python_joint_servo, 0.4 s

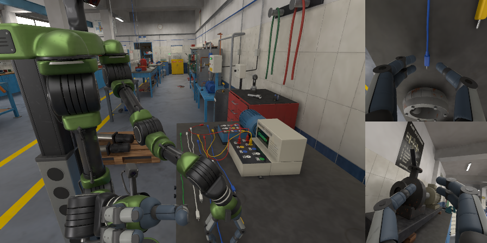R joints 69 -8 136 79 -49 0, 339 -611 1339, 43 -69 58, -90 -35 26, 40, tips 0 -29 145, 12 28 147, -12 28 146. L joints -58 51 43 -28 -66 -121, 496 -373 981, -4 -12 -99, 99 -11 -3, 40, tips 0 29 146, 12 -28 146, -12 -28 147. Torso joints 682. Base. Camera 364 -784 1531, 4 94 -35, 100 -5 -3
right.servo_j([1.212, -0.146, 2.382, 1.372, -0.862, -0.001])
right.gripper.move(0.040)
right.move_thumb(0.000, -0.029, 0.145)
right.move_index(0.012, 0.028, 0.147)
right.move_middle(-0.012, 0.028, 0.146)
left.servo_j([-1.006, 0.894, 0.751, -0.486, -1.160, -2.109])
left.gripper.move(0.040)
left.move_thumb(0.000, 0.029, 0.146)
left.move_index(0.012, -0.028, 0.146)
left.move_middle(-0.012, -0.028, 0.147)
torso.move(0.682)
base.move(0.000, 0.000, 0.000)

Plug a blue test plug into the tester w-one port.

right.gripper.move(0.041)
right.move_index(0.012, 0.029, 0.147)
left.servo_j([-1.008, 0.894, 0.692, -0.507, -1.100, -2.083])
left.gripper.move(0.028)
left.move_thumb(0.000, 0.022, 0.146)
left.move_index(0.012, -0.024, 0.146)
left.move_middle(-0.012, -0.021, 0.147)
